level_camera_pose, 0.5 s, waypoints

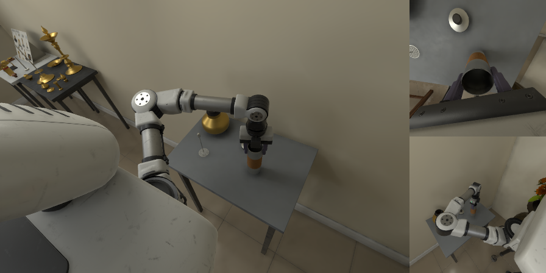R 94 651 450, 0 100 0, 98 0 -18, 57. Base. Camera 807, -12 76 64, 99 16 0
R523663362500600500598500482057 B500500500

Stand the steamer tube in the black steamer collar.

R523656362500600500598500482041
